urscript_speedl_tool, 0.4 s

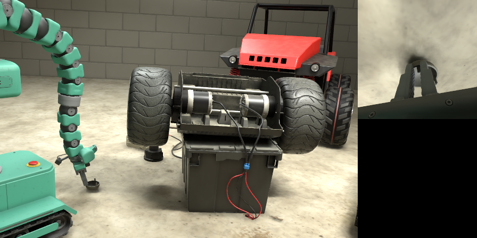R -400 721 1535, 23 96 15, -34 -6 94, 12. Camera 765, 1 25 97, 100 -5 0

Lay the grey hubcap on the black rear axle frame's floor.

speedl(in_tool([0.000, 0.000, -0.001, 0.00, 0.01, 0.00]), a=5)
rq_move(240)
